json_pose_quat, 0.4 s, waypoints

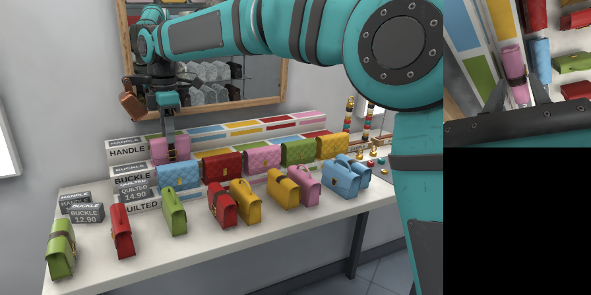R 802 177 155, -1 0 -100, -100 4 1, 42. Base. Camera 77 345 436, 84 -37 -40, -41 -91 -1
{"arm": {"position": [0.802, 0.177, 0.155], "rotation": [0.002, 0.695, -0.719, -0.002], "gripper": 0.042}, "base": [0.000, 0.000, 0.000]}

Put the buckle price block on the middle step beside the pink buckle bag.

{"arm": {"position": [0.785, 0.239, 0.179], "rotation": [0.002, 0.664, -0.748, -0.002]}}
